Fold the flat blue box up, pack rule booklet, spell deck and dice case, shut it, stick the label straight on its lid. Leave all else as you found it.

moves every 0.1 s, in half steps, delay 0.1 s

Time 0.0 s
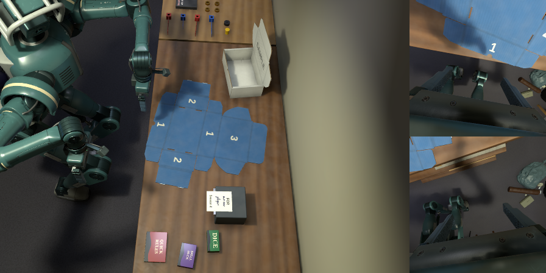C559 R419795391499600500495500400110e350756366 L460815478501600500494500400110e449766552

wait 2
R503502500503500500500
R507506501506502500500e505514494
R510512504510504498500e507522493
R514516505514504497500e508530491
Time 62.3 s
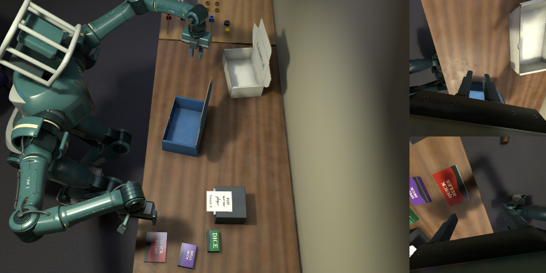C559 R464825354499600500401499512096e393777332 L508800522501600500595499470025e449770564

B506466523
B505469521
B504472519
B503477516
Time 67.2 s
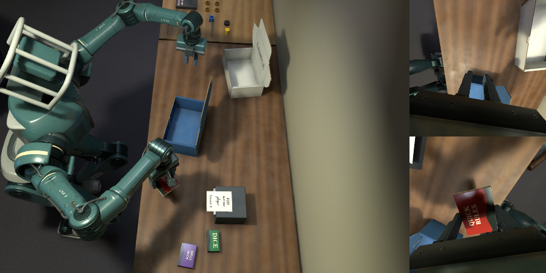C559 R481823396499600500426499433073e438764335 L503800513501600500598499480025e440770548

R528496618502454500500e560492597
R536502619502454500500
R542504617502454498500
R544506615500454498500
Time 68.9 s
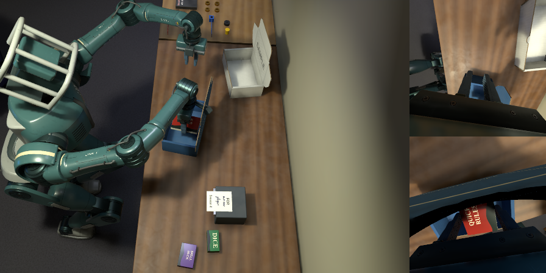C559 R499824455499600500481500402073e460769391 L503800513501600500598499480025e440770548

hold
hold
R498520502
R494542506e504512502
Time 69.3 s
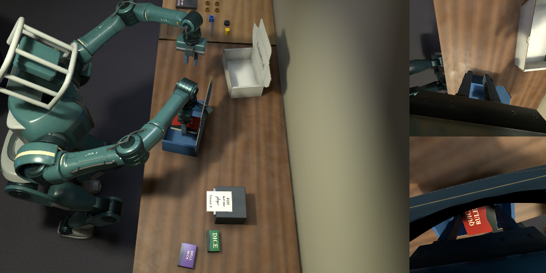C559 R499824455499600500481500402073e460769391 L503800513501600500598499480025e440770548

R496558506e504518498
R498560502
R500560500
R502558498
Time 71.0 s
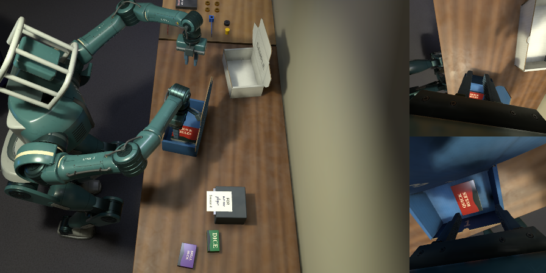C559 R492823447500600500472500404076e459766382 L503800513501600500598499480025e440770548

R462492373500548500500
R464496371500550502500
R474500370500550502500e448496389
R486502368500550502500e442502397
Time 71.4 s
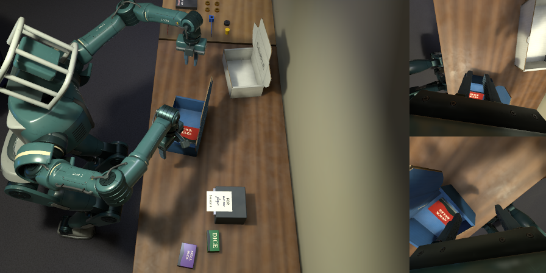C559 R485821420500600500441500419076e451761356 L503800513501600500598499480025e440770548

R504504366500550502500e444512409
R520508368500550502500e449520423
R530508370498550502500e455522437
R534506373498550500500e459522447
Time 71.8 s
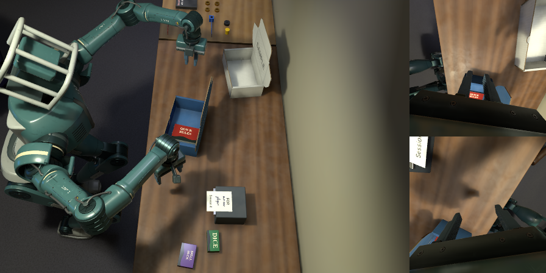C559 R487821393500600501416500446076e439763337 L503800513501600500598499480025e440770548

R536506375500548500500e463520455
R536508373500548500500e469520463
R534508373498548500500e472518472
R534508375498548500500e480518480
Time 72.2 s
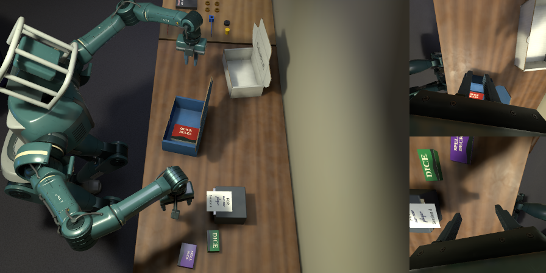C559 R495823366499600501402500479076e431767327 L503800513501600500598499480025e440770548

R536508375498550500500e490514488
R536516377500546500500e496516492
R530540396500530500500e506520496
R523562422498514500500
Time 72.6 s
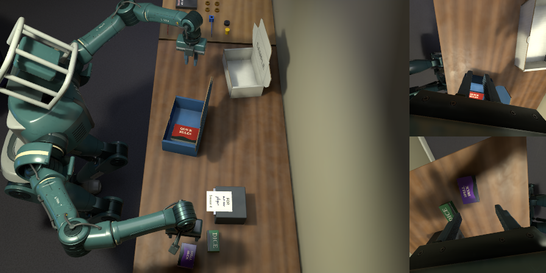C559 R502826339499600501401499513076e428771323 L503800513501600500598499480025e440770548

R513548458
R504518486
R502500500500500498500
hold
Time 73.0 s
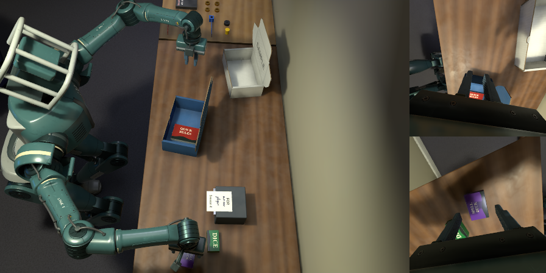C559 R504834332499600500401499516076e430775323 L503800513501600500598499480025e440770548

R500504502
R502528502500498500500
R502550502500496500500
R502550502
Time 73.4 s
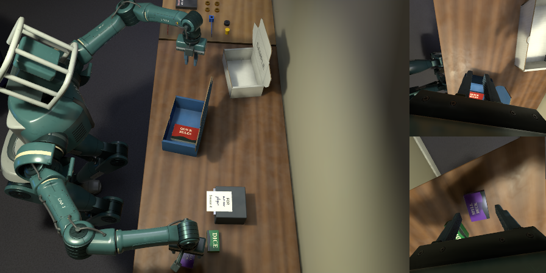C559 R505837332499600500401499516076e430775323 L503800513501600500598499480025e440770548

R500534502
R500526502
R500524500500500500485
R500516500
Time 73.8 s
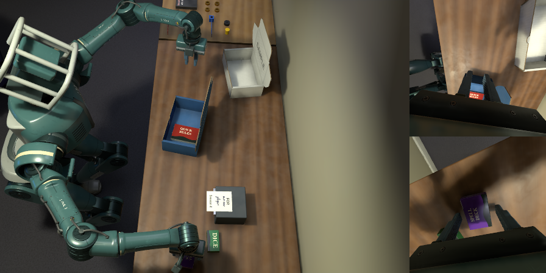C559 R505845332499600500401499515076e431779323 L503800513501600500598499480025e440770548

hold
hold
R500500500500500500489
hold
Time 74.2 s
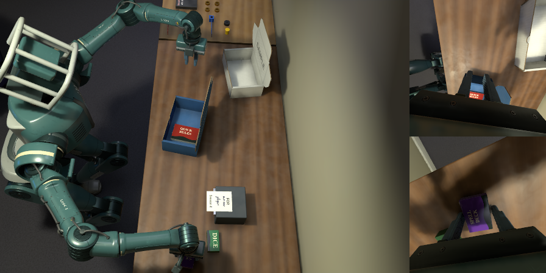C559 R505846332499600500401499515057e431779323 L503800513501600500598499480025e440770548

hold
hold
R500500500500500500496
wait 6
R498452508
R494408522500498500500
R485410558500482500500
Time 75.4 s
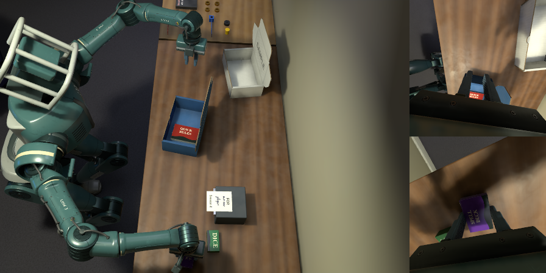C559 R504843333499600500401499515053e430778323 L503800513501600500598499480025e440770548

R474446592500466500500e494472504
R468470609500458500500e496474506
R466478613500454500500e506478512
R468484615500452502500e516482518
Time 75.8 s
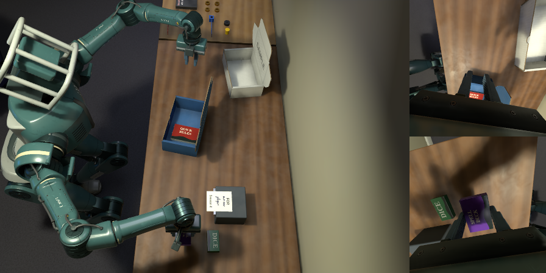C559 R500829350500600500400500494053e429772323 L503800513501600500598499480025e440770548

R468486617500452502500e522482522
R466486615500454500500e526480528
R466486615502454500500e529478534
R468484617502454500500
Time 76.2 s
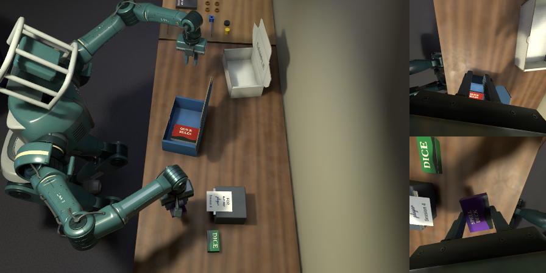C559 R492826374500600499408500460053e433768328 L503800513501600500598499480025e440770548

R468484615500454500500
R472486618500454500500
R478488618500454502500e545480569
R492492618502454502500e549482581
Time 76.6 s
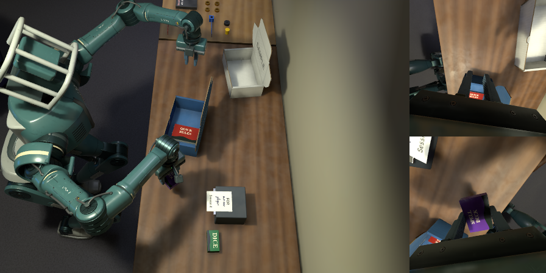C559 R486823399500600499427500432053e441763338 L503800513501600500598499480025e440770548

R508496618502454500500e550490591
R526502618502454500500e552504599
R536506615500454500500e548512607
R542508613500456498500e540516611
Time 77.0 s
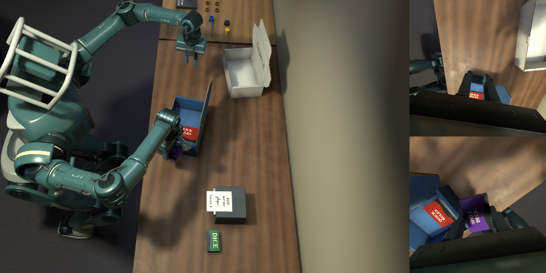C559 R486822424499600500454499411053e452761358 L503800513501600500598499480025e440770548

R544508613500460498500e532520617
R546508611500476498500e522524620
R544508603e512526618
R529504564e503516574
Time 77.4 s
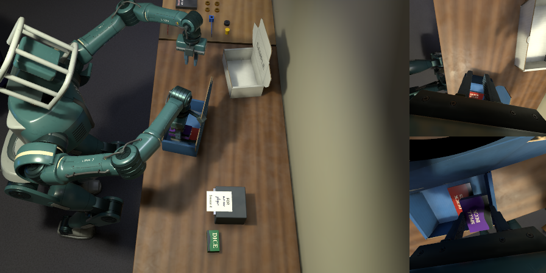C559 R495824448499600500480499402053e459765383 L503800513501600500598499480025e440770548

R512500522
hold
R502500496502500500500
hold
